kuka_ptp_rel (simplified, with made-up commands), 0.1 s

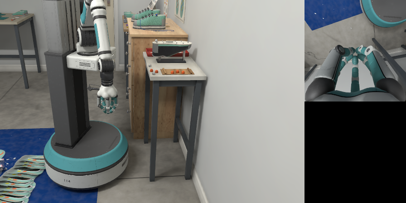R joints 52 29 125 1 26 -93, 319 -324 700, 0 0 -100, 77 64 0, 12, tips 0 -14 146, 13 -4 146, 8 11 146, -8 11 147, -13 -4 146. Torso joints 540. Camera 830 -1531 1379, -20 88 -43, 97 23 3

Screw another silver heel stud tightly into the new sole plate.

PTP_REL {A1 0.01, A2 0.03, A3 -0.06, A4 0.00, A5 0.03, A6 -0.01}
SET_torso({t1 -8.7})
